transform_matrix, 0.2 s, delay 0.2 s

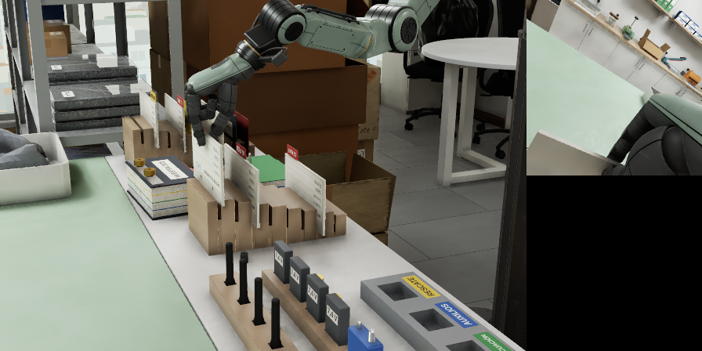R 613 599 213, 11 4 -99, 96 26 12, 0, tips 19 48 148, 22 65 150, 8 52 78, -13 49 70. Base. Camera 286 1945 583, 15 -94 -31, -99 -16 -1
matrix: -0.267 0.958 0.110 0.613 0.964 0.263 0.044 0.599 0.014 0.118 -0.993 0.213; gripper: 0.000; thumb: 0.019 0.048 0.148; index: 0.022 0.065 0.150; middle: 0.008 0.052 0.078; ring: -0.013 0.049 0.070
base: 0.000 0.000 0.000

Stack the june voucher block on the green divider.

matrix: -0.267 0.958 0.110 0.619 0.964 0.263 0.045 0.588 0.014 0.118 -0.993 0.247; thumb: 0.024 0.085 0.129; index: 0.031 0.026 0.128; middle: 0.008 0.055 0.076; ring: -0.013 0.052 0.068
